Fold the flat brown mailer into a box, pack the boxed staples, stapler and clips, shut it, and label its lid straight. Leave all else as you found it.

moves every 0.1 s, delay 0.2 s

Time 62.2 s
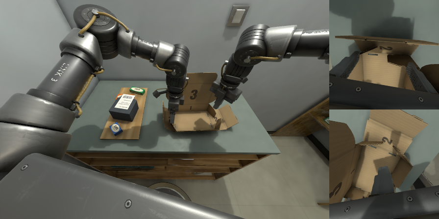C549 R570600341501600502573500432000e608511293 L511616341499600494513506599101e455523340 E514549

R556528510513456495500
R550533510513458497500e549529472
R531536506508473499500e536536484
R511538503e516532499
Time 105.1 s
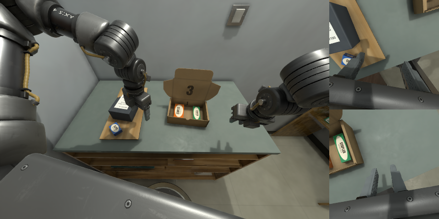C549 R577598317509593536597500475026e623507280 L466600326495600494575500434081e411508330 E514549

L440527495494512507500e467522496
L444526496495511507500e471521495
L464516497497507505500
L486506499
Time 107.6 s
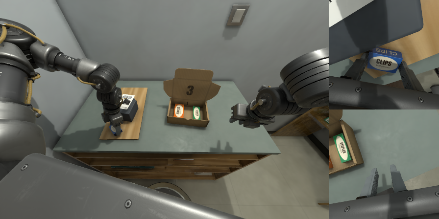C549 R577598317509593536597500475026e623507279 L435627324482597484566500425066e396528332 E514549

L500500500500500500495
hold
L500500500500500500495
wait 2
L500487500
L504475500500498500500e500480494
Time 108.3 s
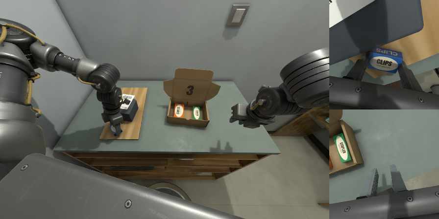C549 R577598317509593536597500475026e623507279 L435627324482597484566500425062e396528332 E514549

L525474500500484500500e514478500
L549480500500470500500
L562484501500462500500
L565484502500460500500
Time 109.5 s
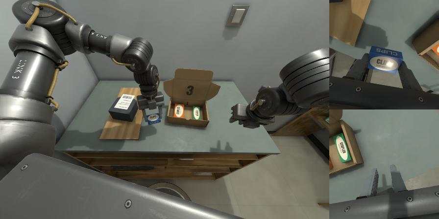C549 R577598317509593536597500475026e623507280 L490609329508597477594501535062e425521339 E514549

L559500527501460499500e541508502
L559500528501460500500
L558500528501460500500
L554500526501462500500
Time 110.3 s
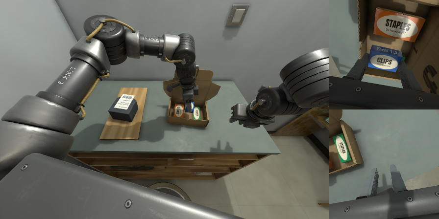C549 R577598317509593536597500475026e622507279 L535609349523597495516501599062e459528340 E514549

hold
hold
L500519500500499500500
L499536500
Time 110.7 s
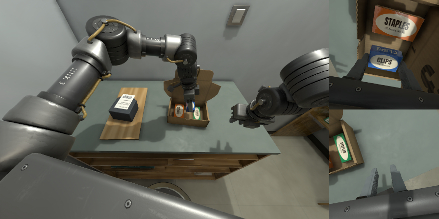C549 R577598317509593536597500475026e623507280 L535609350524597496515500599062e460528340 E514549

L499544500
L500538500e503523503
L500528499e502516502
L500515499501500500510e501509501
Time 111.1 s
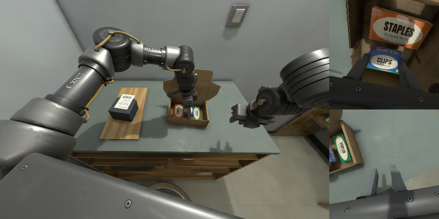C549 R577598317509593536597500475026e623507280 L535620350524597496514500599062e460536341 E514549

L500506500501500500507e501502500
L499504500500500500500e500502500
hold
hold
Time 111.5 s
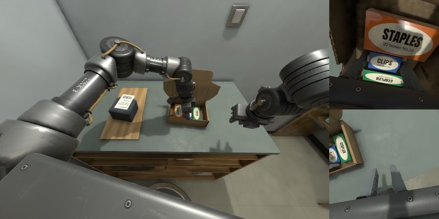C549 R577598317509593536597500475026e623507280 L535629350524597497514500599072e461541342 E514549

hold
hold
R492479512491516504503e482477500 L500484500
R483457525481532508500e463462503 L500468500
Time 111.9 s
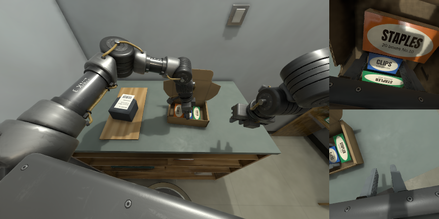C549 R577598317509593536597500475026e623507279 L535629350524597497514500599069e461541342 E514549

R475443532478540512500e458466507 L499456500
R471444532479541515500e459475508 L496456499500503500495
R471449538482541519500e461485513 L490459493501520503500
R471457545485541521500e462494518 L482466487502537506500
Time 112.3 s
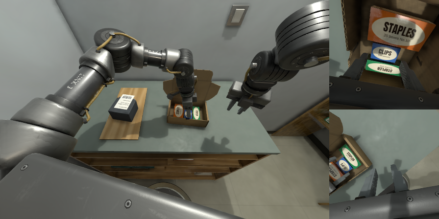C549 R571585326509599513582500443029e612497281 L535618350524597497514500599069e460534341 E514549

R470471554489541523500e469511526 L477469484503547507495
R468483562492541524500 L475470485504549507500
R467493568495541525500 L474470486505549506495
R471497566498538524500 L475469487506549505500
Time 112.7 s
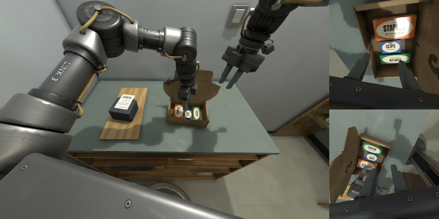C549 R557566347476597493529501404029e594497291 L527601345513599491562499579060e459515336 E514549

R483500543500525516500 L474469490507549504495
R494501517501511507500 L474469494508549503500e487461479
R499500502 L474473504508549501495e482465481
L475477516508549499500
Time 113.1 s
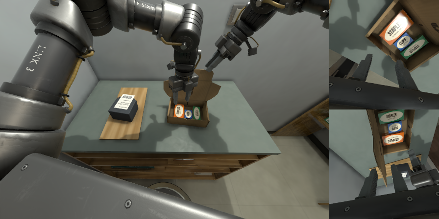C549 R547564367451587505488499401029e592508298 L518590340502600494596499529050e457503329 E514549

L478486529507548498495
L482493537507549497500
L486498540506549496495
L489499539506549494500e478501502
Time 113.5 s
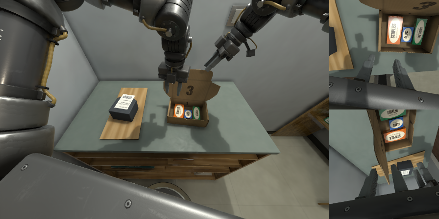C549 R547564368450586507485500401029e594510299 L508581346502600505592500461040e449492325 E514549

L490499537505549493495e477508507
L488499537504549493500e477516512
L488500537502549492500e483522516
L489501535501546492500e491523515
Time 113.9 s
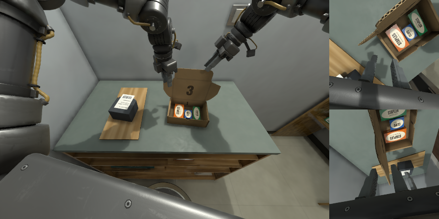C549 R547564368450586507485500401029e594510299 L503580362515599507545500411030e440493325 E514549

L493500522501530495500e498515510
hold
hold
L501499498
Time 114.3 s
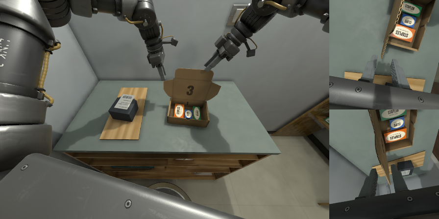C549 R547564368450586507485500401029e595509298 L499580375526597496488499401030e435501330 E514549

L500500500500500500500
hold
hold
hold
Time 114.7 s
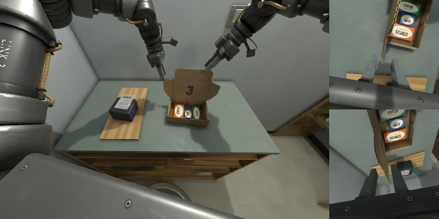C549 R547564368450586507485500401029e594510299 L499580375525597497486500401030e435502331 E514549

hold
R500499499 L500499499
L500499499
hold
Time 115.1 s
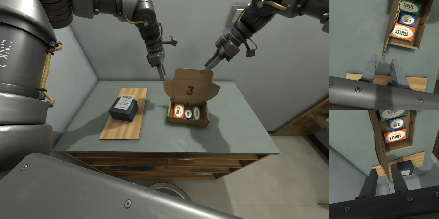C549 R547564368450586507485500401029e594510299 L499580375525597496486500401030e435502331 E514549

hold
hold
R490516502500499499496
R481531505
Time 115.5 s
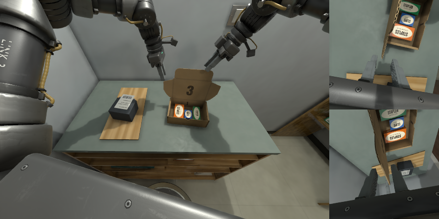C549 R547564368450586507485500401029e594510299 L499580375525597496486500401030e435501331 E514549

R481533505500499500495
R488522504500500500495
R494510501500500500495
R498503499501500500495
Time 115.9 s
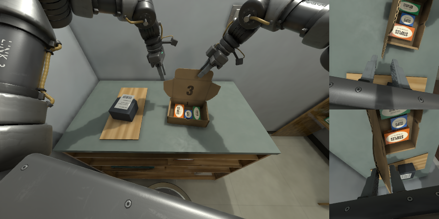C549 R541574370451587506487500401020e593515302 L499580375526597496486500401030e436501331 E514549

R500499499501500500495
R500500500500500500495
R500500501500500500496
R500500500500500500497
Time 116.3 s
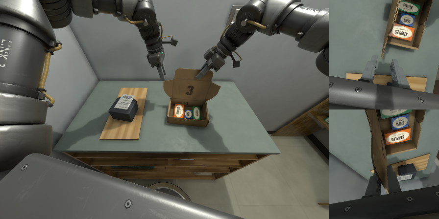C549 R540576370451587507487500401010e593517303 L499580375525597496486500401030e435501331 E514549

hold
R500499499500500500497
hold
R500500500502500500500
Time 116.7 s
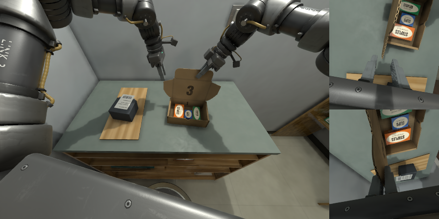C549 R540576370451587507487500401002e593517303 L499580375525597496486500401030e435501331 E514549

R499502498513500498500
R499503495525500497500e553524486
R500503493532500496504e558535483
R501504496538500495500e552539482
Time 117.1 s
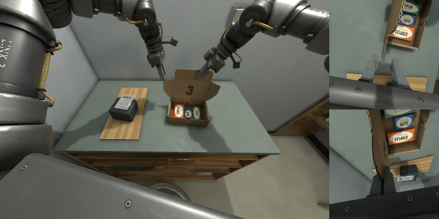C549 R540576369452586517487512402002e598518301 L499580375526597496486500401030e436501331 E514549

R500506497545499495500
R499506495547499494500
R499506494541499495500
R499506496535500496500
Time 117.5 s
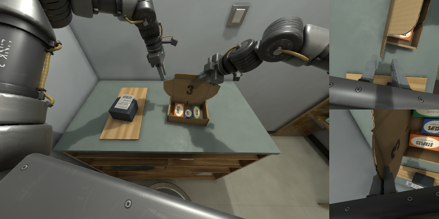C549 R540577367458567561490564424002e619532294 L499580375526597496486500401030e435501331 E514549

R498505498532500496500
R498505499530500496500e515568484
R500504499527500497500e508571482
R501504499525500497500
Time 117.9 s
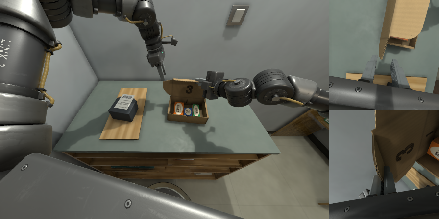C549 R539579365461533586496593463002e629551288 L499580375526597496486500401030e435501331 E514549

R502504500525501497500
R503504500521501498517
R503500499506501500500
R502497498489500502500
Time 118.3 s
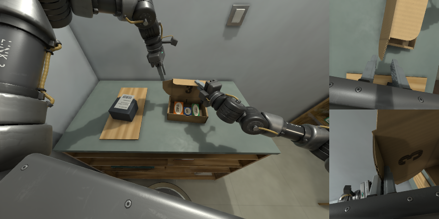C549 R539581365461502592500600498002e629584280 L499580375525597496486500401030e435501331 E514549

R501494497480500503500
R503493492478500503504
R508488485478500503500
R513484480477501503500e504418503
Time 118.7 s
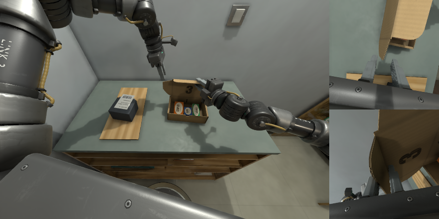C549 R539580364461517591497598481024e632573282 L499580375525597496486500401030e435501331 E514549

R515484478477499501506e502426496
R517489482480486493500e511451482
R519495486484470485500e518473474
R524496488489458480500e514481478
